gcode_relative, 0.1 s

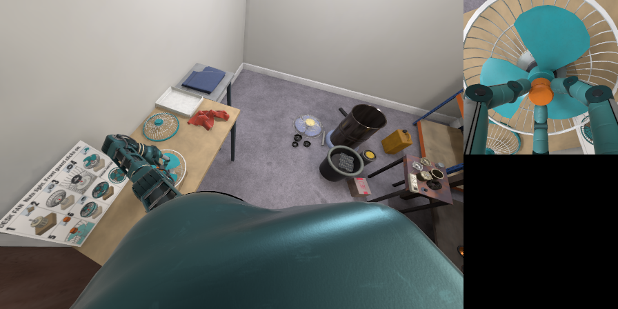R 552 139 187, -1 -1 -100, 11 99 -1, 31, tips 0 -23 151, 20 12 152, -21 12 152. Base. Camera 89 -28 919, 44 -21 -87, -44 -90 0

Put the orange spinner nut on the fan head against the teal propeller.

G91 G1 X-0.1 Y-0.1 Z4.0 A0.0 B0.0 C0.0 S28.5
